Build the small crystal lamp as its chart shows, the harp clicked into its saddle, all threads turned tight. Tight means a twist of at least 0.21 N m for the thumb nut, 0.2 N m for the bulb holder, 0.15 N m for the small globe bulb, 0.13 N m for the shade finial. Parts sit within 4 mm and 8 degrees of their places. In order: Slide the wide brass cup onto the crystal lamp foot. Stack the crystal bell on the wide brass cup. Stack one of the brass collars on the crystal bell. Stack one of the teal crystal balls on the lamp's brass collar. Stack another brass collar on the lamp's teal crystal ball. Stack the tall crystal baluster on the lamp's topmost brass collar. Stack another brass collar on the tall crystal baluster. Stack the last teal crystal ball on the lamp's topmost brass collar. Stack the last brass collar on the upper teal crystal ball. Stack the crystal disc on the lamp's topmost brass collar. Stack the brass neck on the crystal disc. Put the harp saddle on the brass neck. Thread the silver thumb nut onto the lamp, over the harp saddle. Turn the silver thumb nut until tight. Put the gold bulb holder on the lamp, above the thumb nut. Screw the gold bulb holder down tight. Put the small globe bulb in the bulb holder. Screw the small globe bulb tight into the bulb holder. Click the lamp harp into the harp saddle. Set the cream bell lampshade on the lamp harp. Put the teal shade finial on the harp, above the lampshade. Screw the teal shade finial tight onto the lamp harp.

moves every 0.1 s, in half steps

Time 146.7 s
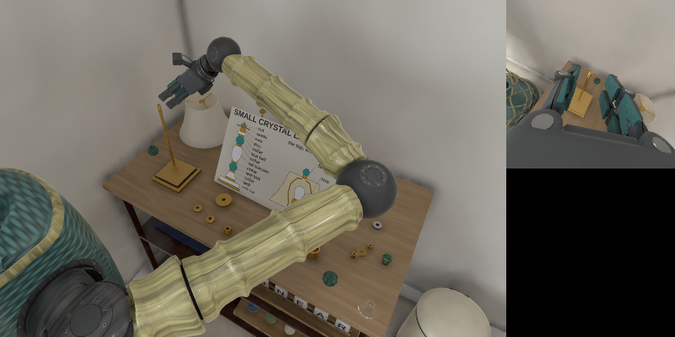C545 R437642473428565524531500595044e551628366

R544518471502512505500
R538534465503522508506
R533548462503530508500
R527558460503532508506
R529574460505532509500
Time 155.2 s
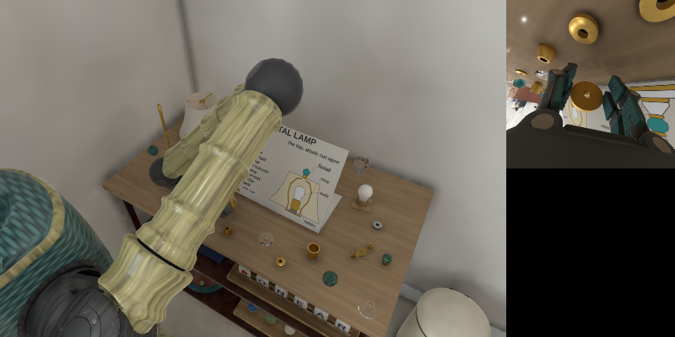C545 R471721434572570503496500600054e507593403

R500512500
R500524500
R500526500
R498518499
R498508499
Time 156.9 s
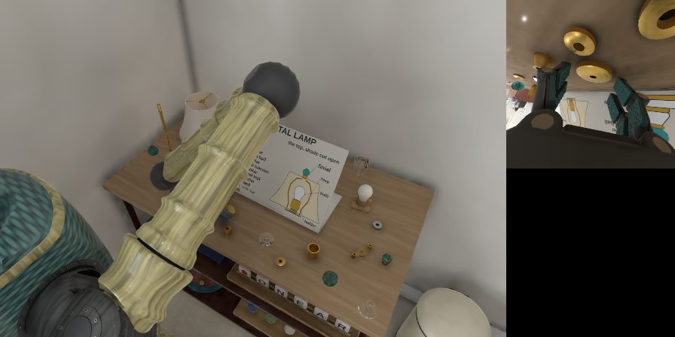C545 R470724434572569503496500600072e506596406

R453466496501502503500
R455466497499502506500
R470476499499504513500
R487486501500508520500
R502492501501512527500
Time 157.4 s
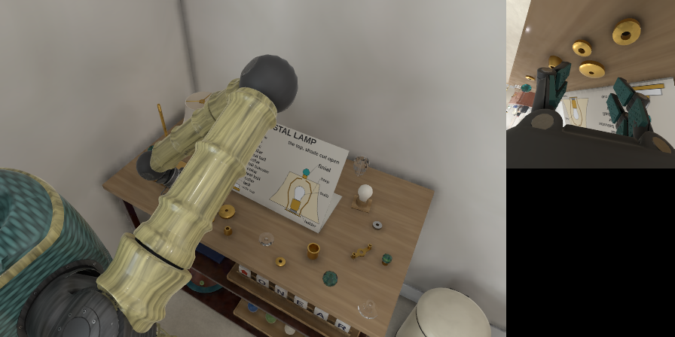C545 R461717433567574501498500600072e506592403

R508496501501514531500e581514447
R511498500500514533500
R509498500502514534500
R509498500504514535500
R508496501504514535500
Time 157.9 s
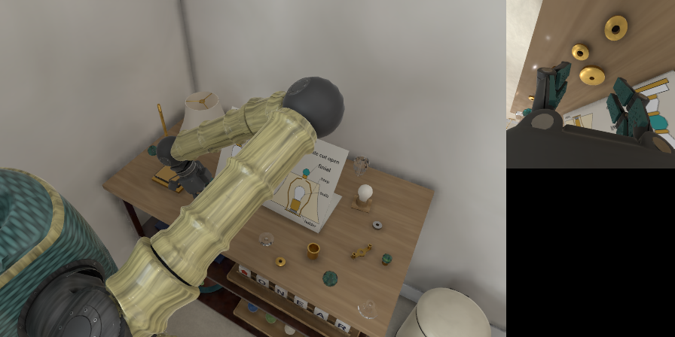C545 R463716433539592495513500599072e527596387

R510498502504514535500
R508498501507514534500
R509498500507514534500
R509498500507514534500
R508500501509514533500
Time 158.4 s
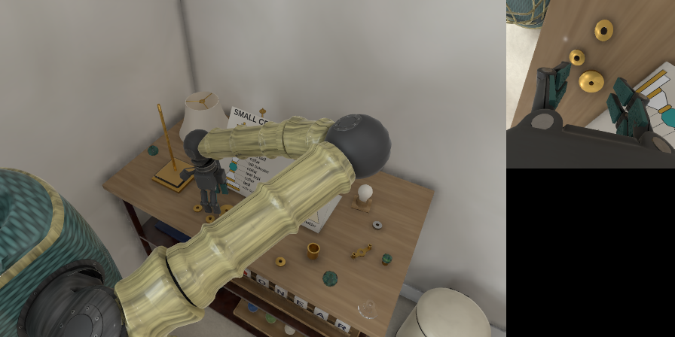C545 R465716434508600498526500597072e545604368

R508502501511514534500
R508500501511514534500e553552421
R509500500511514534500
R509502500512514532500
R508500501514514533500
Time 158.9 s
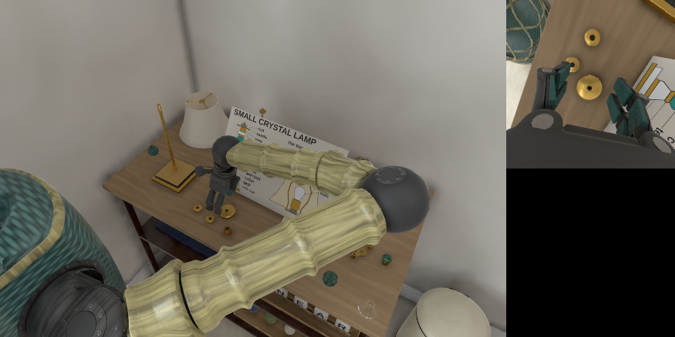C545 R467716434478597509539500592072e558617348

R508500501514514533500
R509500500515514531500
R509500500517514530500
R509500500517514530500
R509498500517514530500
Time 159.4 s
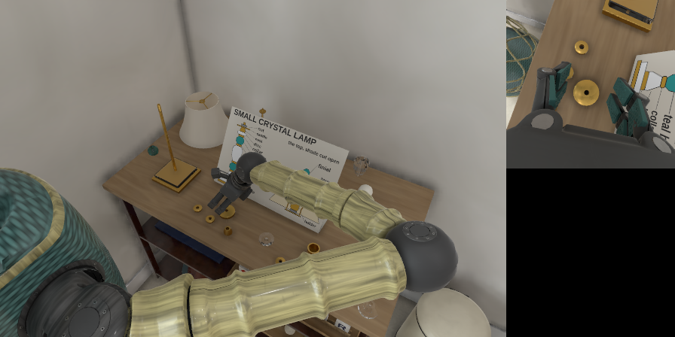C545 R469716434456586525550500587072e565630328

R511498500519514531500
R509500500518512528500
R506500501517512525500
R504498502513510519500
R504500500508506512500
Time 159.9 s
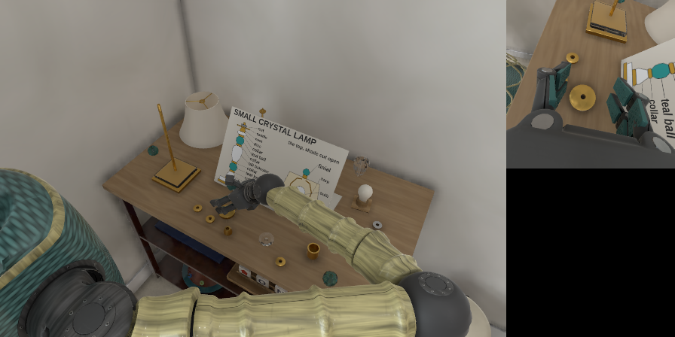C545 R472715434441568544560500580072e568641312

R502500501504502506500
hold
hold
R498500499
hold
hold
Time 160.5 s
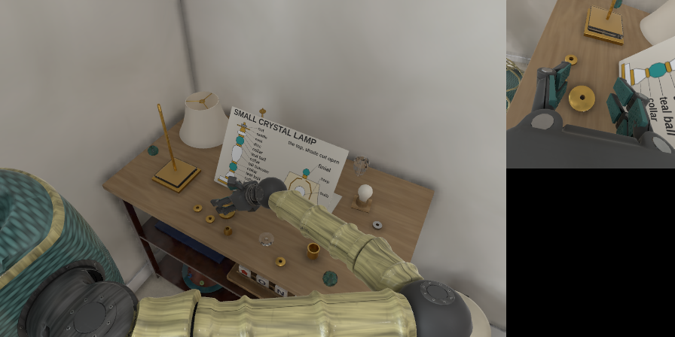C545 R472715434439564547561500579072e568643310

R494520499
R488540497
R490544498
R496536500
R500524500
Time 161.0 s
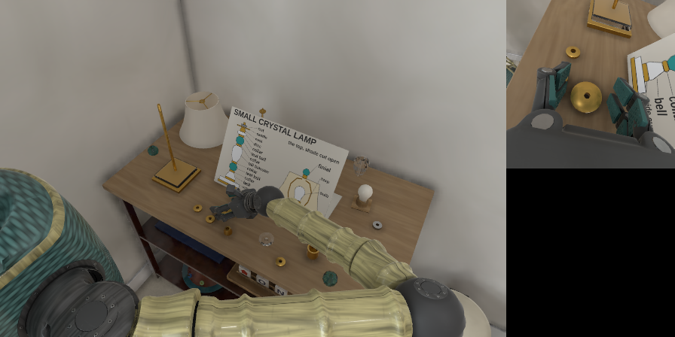C545 R471724434439564547561500579072e567646313

R500512500
hold
hold
R498498499501500498472
hold
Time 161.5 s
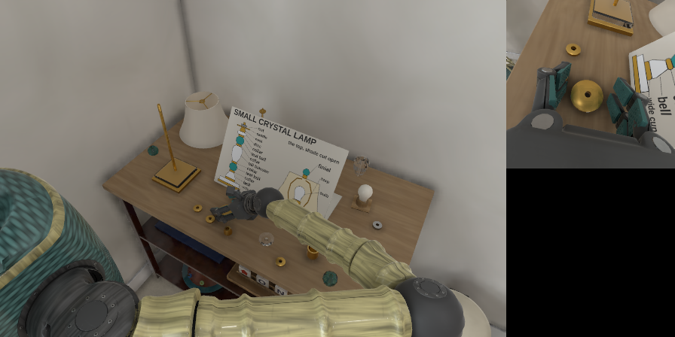C545 R471725434440564547561500579071e567646313

hold
hold
hold
hold
R499478502
R498454504
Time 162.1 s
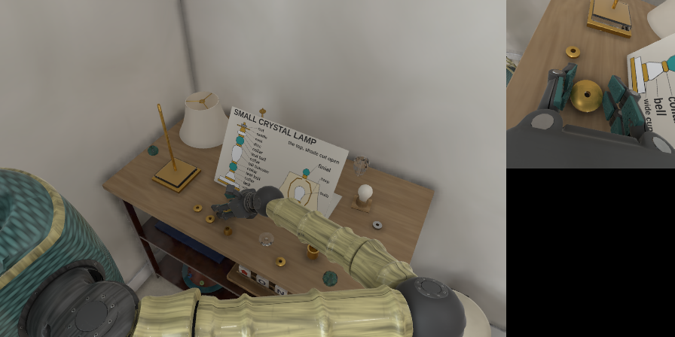C545 R471723434440564547561500579054e567645313

R488430512500492500500e500482504
R479416523500484500500e500484520
R468414536500478500500
R460412545500472500500
R454412547499472502500
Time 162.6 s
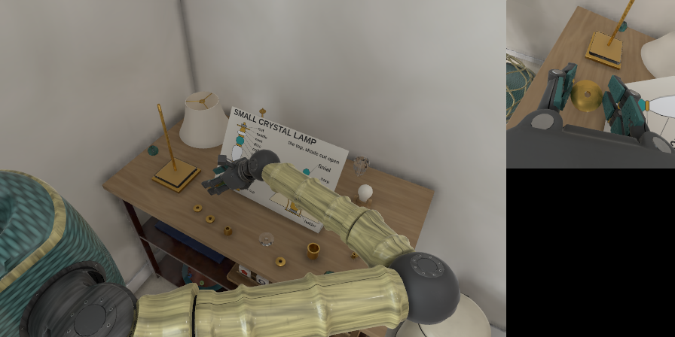C545 R463699443432565535545500589054e567640321

R456414548499474502500
R458414549502476501500
R458414549502478501500
R456414548500478500500
R456414548500480500500
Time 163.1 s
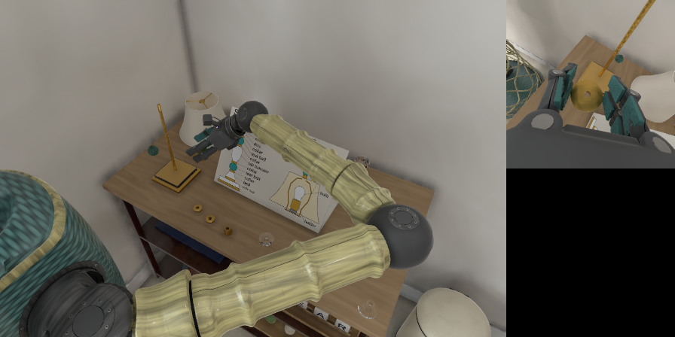C545 R453678455426564520527500596054e562634343

R456414548500482500500
R457414546500484500500
R458416549502490501500
R458416549502494501500
R461422544
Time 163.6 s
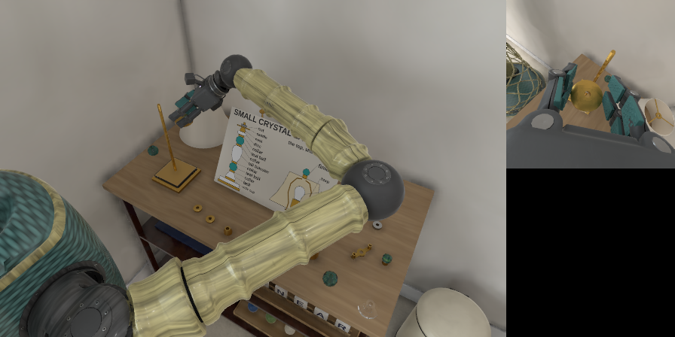C545 R442655468424564511514500599054e553624363

R467430540
R475446530
R482464520
R490482508
hold
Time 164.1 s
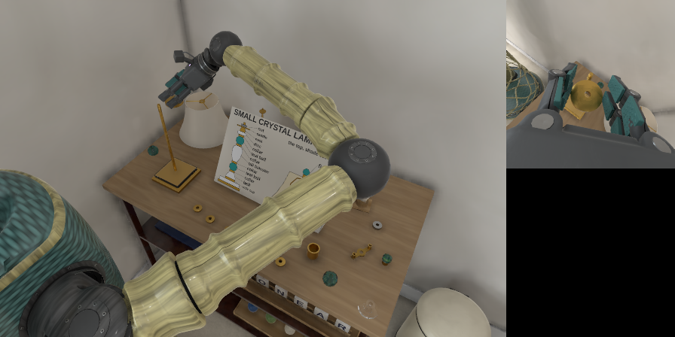C545 R436642475424564511514500599054e547618371

hold
hold
R483500503
R466500507
R455500508
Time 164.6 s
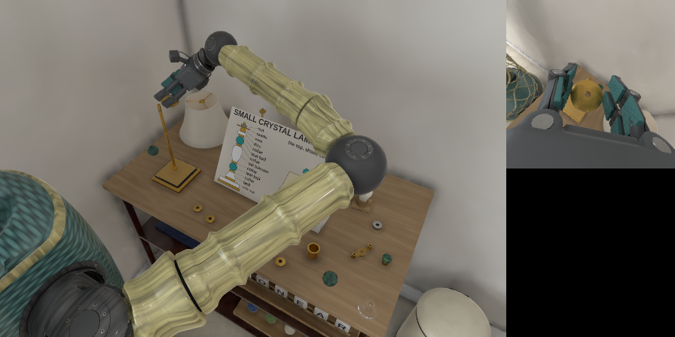C545 R431642476424564511514500599054e546617373

R451500506
R459500503
R470504504
R484510502
R496514500499500502500
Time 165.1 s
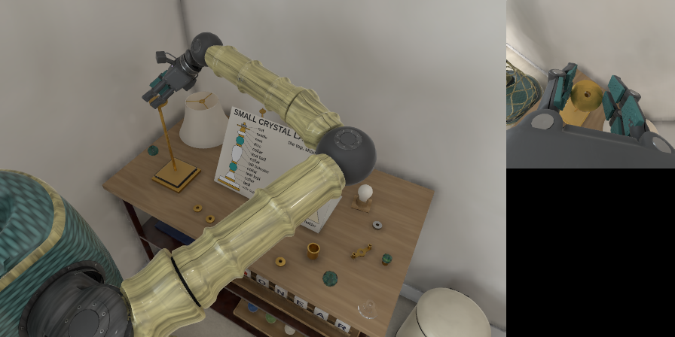C545 R423644477424564511514500599054e542616378

R500514500
R500512500
R498508499
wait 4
R498506499
R498504499
hold
R496504498
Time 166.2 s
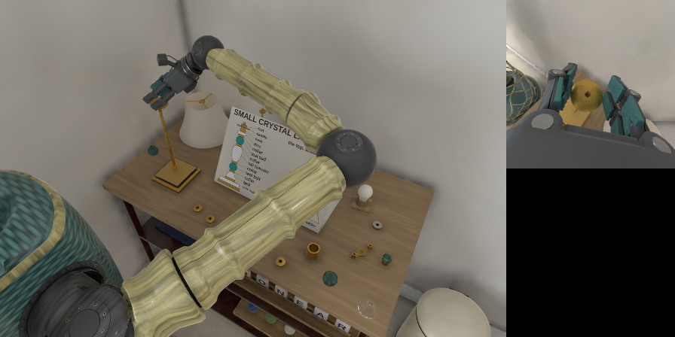C545 R423645477424564511514500599054e542618378

hold
R497504501
hold
R500502500
R501504498
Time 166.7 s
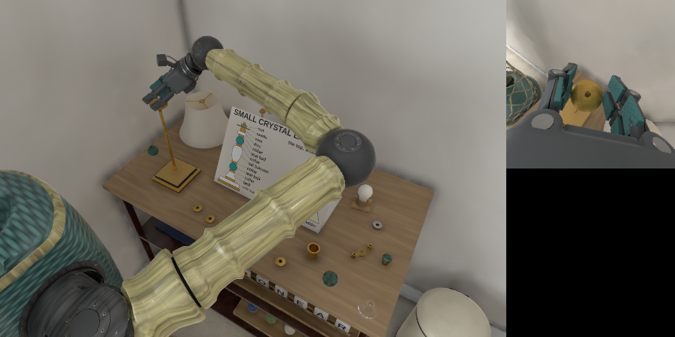C545 R423646478424564511514500599054e542618378

hold
R500502500
R500500500
R500502500
R500504500
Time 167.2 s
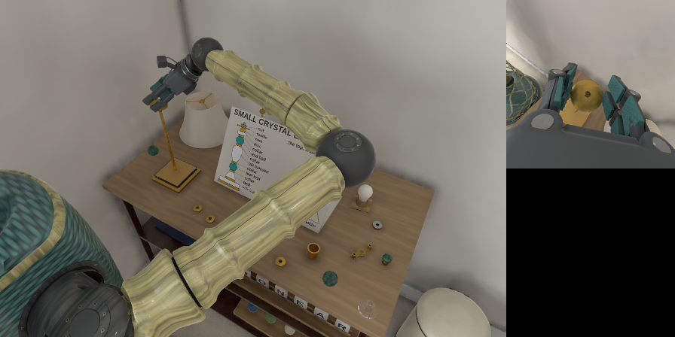C545 R423647478424564511514500599054e542619378

hold
R500502500498500499500
R500504500
R500504500
R500502500
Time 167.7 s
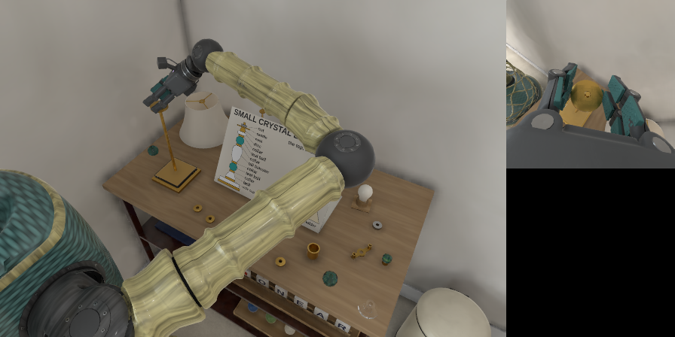C545 R423648478424564510514501599054e542619379

R500502500
R500504500
R498504499
R498504499498500499500
R500504500
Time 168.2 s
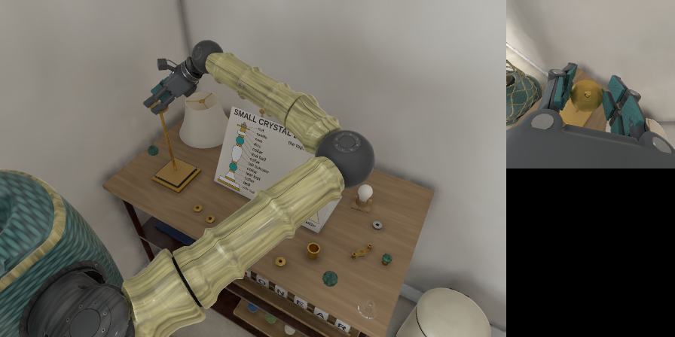C545 R422649478424564510514502599054e542619379

hold
R500502500
R498504499
R498504499498500499500
R500504500
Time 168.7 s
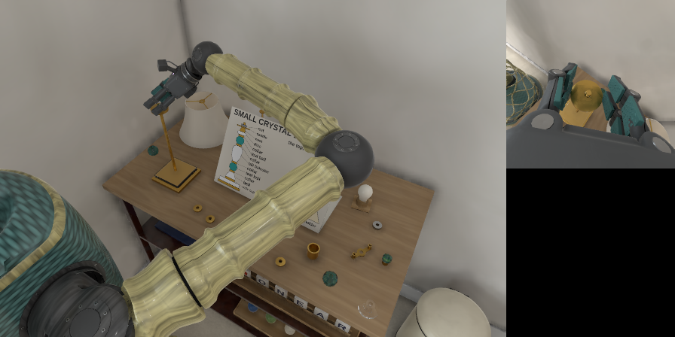C545 R422650478424565509514502599054e542620379

R500504500
R501504498
R501504498
R500504500
R500504500
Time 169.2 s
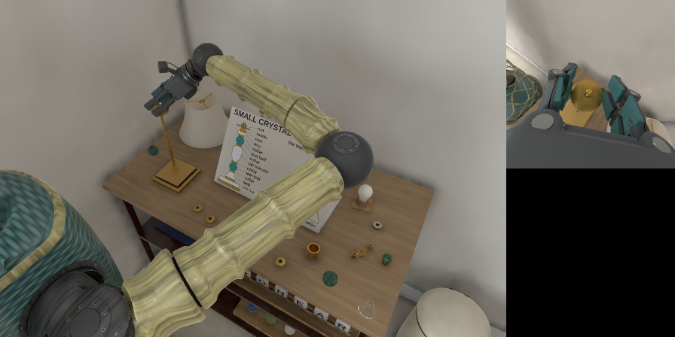C545 R422652478424565509514502599054e542620379

R498504499
R498504499498500499500
R500504500
hold
R501502498
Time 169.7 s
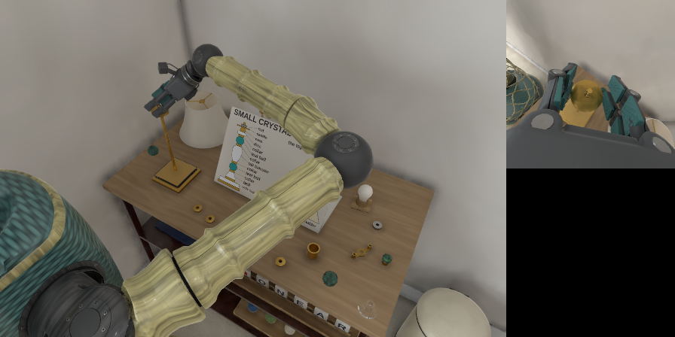C545 R422653478424565509514503599054e541621379

R501504498
R500504500
R500504500
hold
R498504499
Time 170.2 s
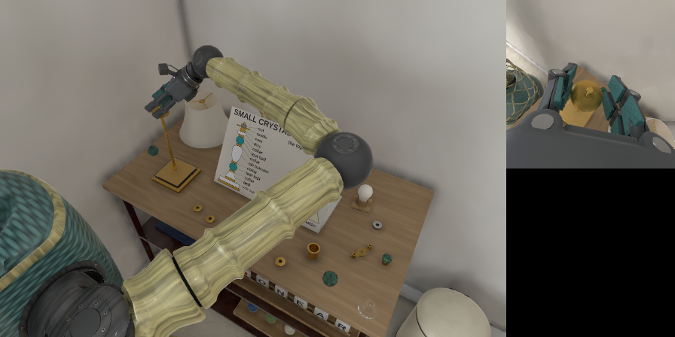C545 R422654478424565509514503599054e542621380

hold
R500504500
R500504500497498501500
R500504500
R500504500
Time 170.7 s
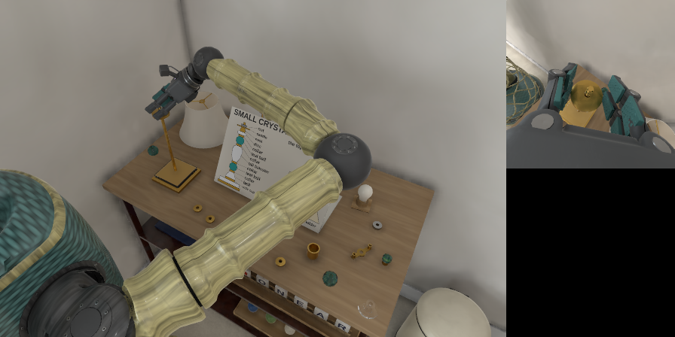C545 R422655478424565507513504599054e541622380

R498504499
hold
R500504500
R500504500
R500504500
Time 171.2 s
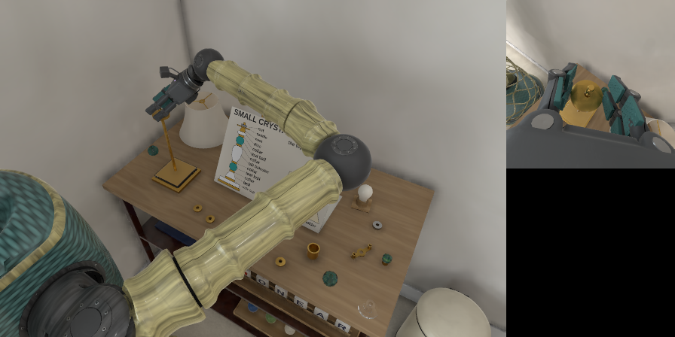C545 R422656478424565507513504599054e541623380

R500502500499500497500
R500502500
R500504500
R500504500
R500504500
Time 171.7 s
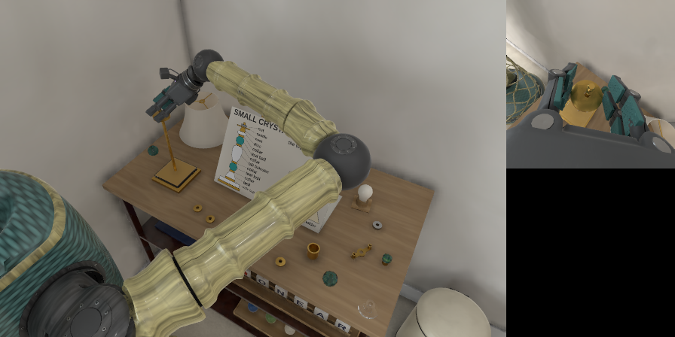C545 R422657478425565507513504599054e541623380

hold
R498502499
R498504499498500499500
R500504500
R501504498
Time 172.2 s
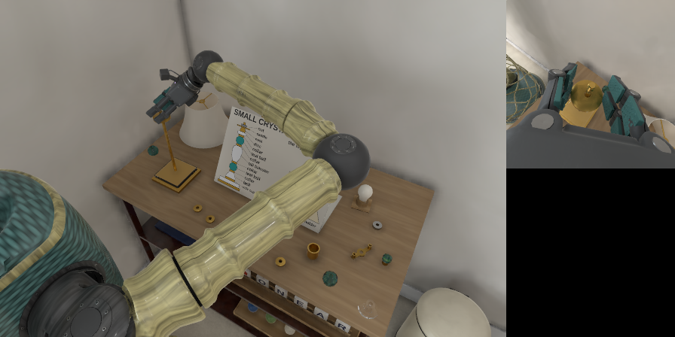C545 R422659478425566506513505599054e541623381

R501504498
hold
R500504500
hold
R500502500
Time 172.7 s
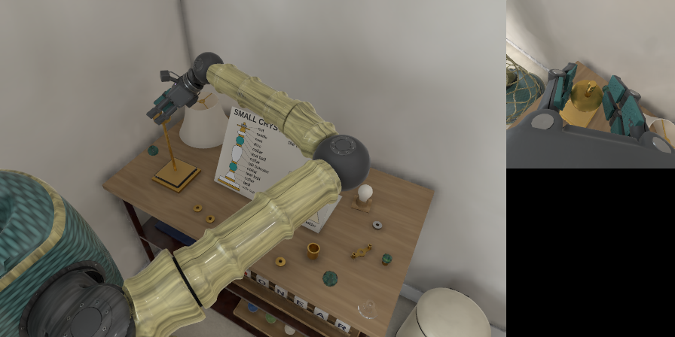C545 R422660478425566506513505599054e541624381

R500502500
R500504500
R500504500498500499500
hold
R498502499
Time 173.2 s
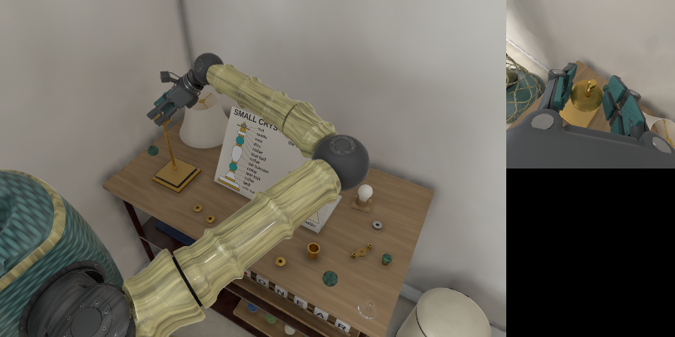C545 R422661478425566506513506599054e541624381

R500504500
R500504500
R500504500
R498504499
R498504499498500499500
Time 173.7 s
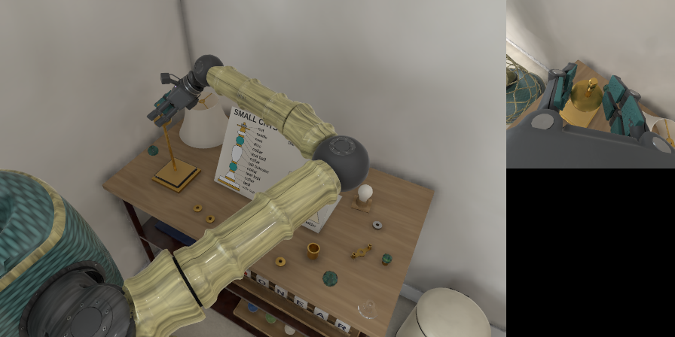C545 R422662478425566506513506599054e541625381

R500504500
hold
hold
hold
R501522498
R501546498
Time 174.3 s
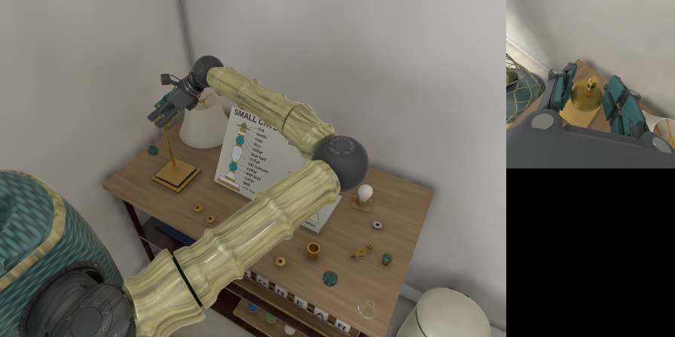C545 R422663478425566506513507599054e541626381

R500570500
R500584500
R498592499
R500596500
R501596498
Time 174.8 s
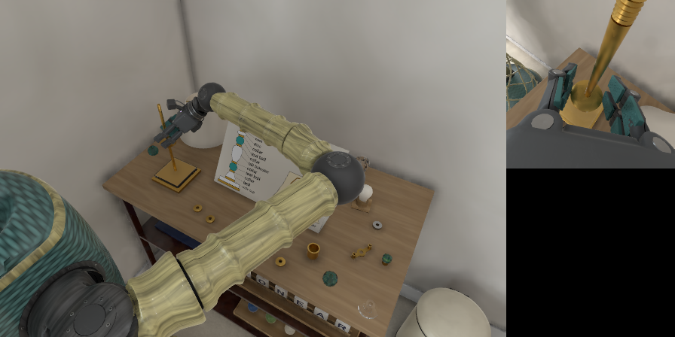C545 R422684478425566505513507599054e541638382

R501594498e496546505
R500594500e497544503
R500590500e493546506
R498576499e494542504
R500554500e494528504
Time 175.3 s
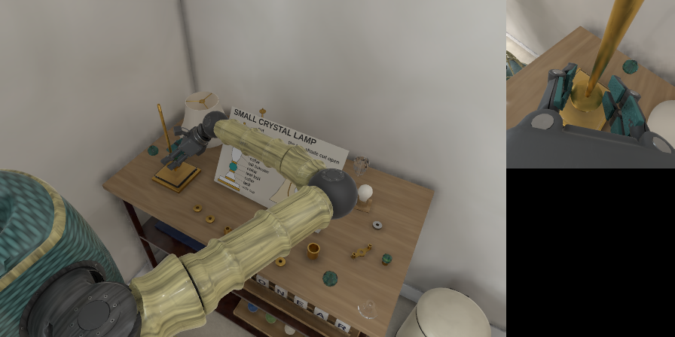C545 R422711478425566505513507599054e540652383

R499538497e497518501
R500524500e497512503
R500512500
hold
hold
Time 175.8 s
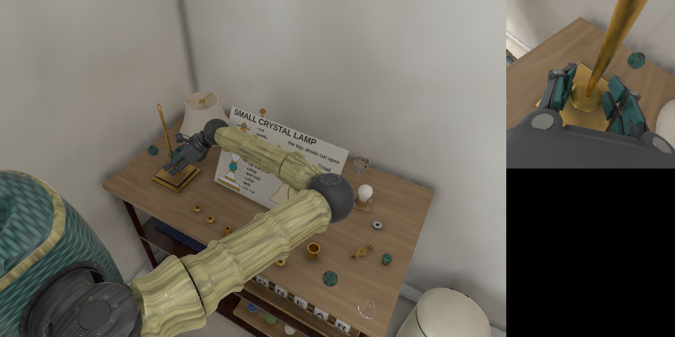C545 R422717478425566506513506599054e540655383

R500500500
hold
R500500500500500500500
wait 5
R500500500500500500517
hold
hold
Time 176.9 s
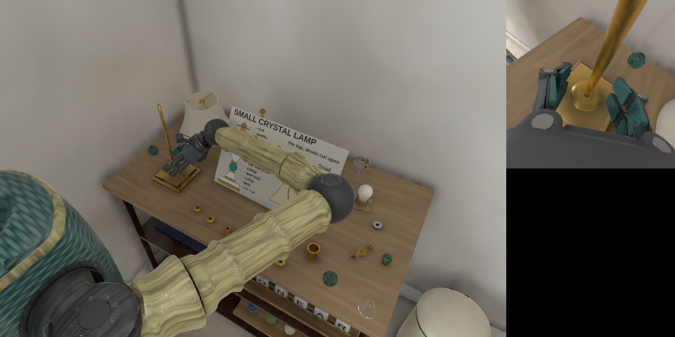C545 R422717478425566506513506599072e540655383

hold
hold
hold
R521494498498500499500
R544488491
R564478476
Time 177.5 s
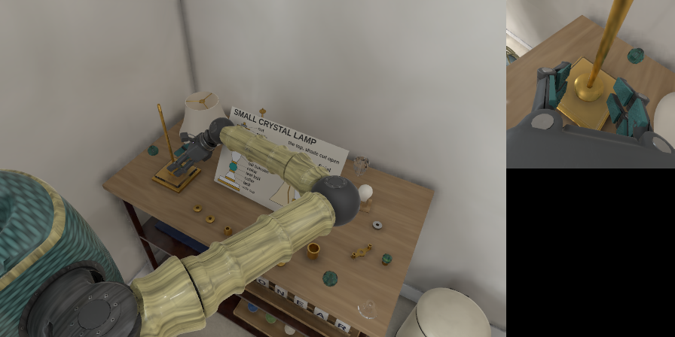C545 R429716476425566505513507599071e542654381

R574470459
R571462440
R562460425
R559460419
R561460418
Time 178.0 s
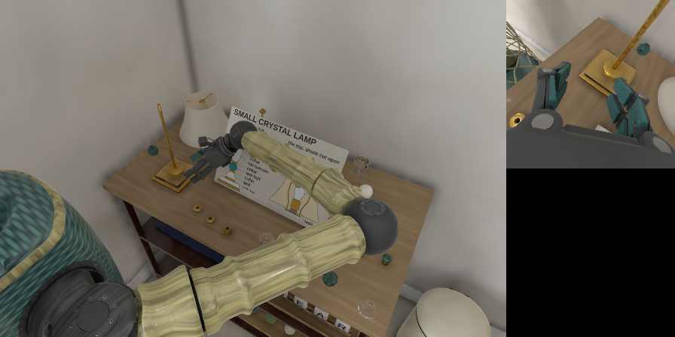C545 R447705458425566506513506599071e555649359

R565468420499496502500
R569474421499494502497
R573482421500492500500
R578490425500490500500
R580498429499488502500
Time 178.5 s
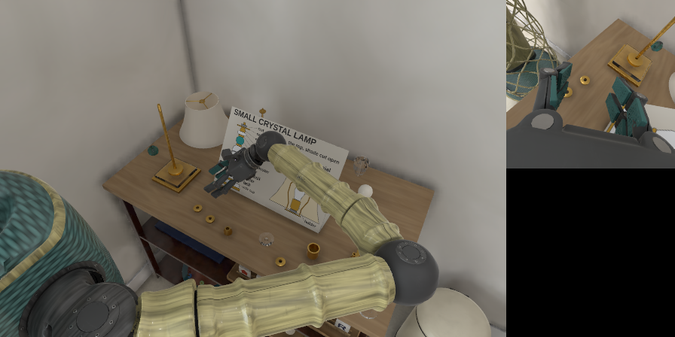C545 R467700437425566503508505600068e565646332

R584504431499488502500
R584506431500488500500
R584508431500486500500
R585510433498486499500
R585510433498486499500
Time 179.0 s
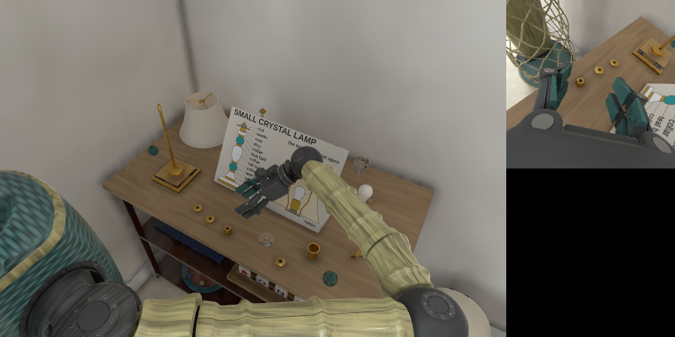C545 R490702418424565495497505600068e568647309

R585510433500486500500
R585510433499488502500
R585508433499488502500
R585508433500486500500
R585508433500486500500
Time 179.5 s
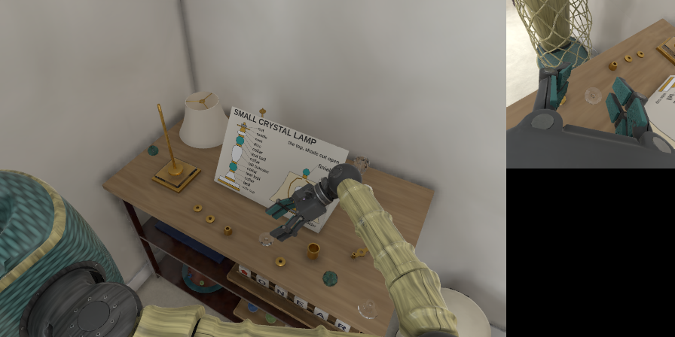C545 R513704399425564487486503599068e567646290

R585508433500486500500
R585510433498486499500
R585510433498486499500
R585510433500486500500e492506459
R583512432500484500500
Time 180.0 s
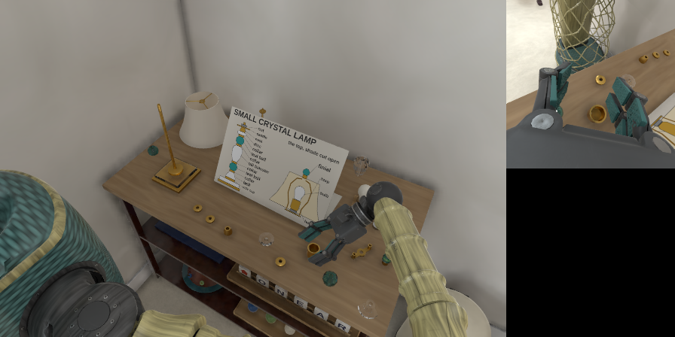C545 R536707380426564479474502597068e565646277

R584516431500482500500
R583516432501478498500
R584518431501476498500
R581518432500476500500
R576520438500476500500
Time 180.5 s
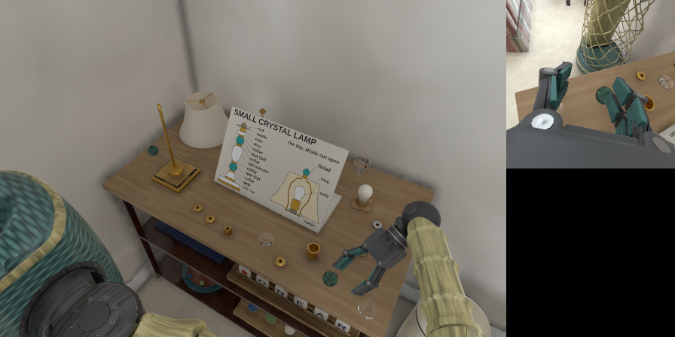C545 R557711363430564467458501591068e563646270

R568518443500478500500
R553512456501482498500
R536508470499488497500
R517504486
R503502497498496499500
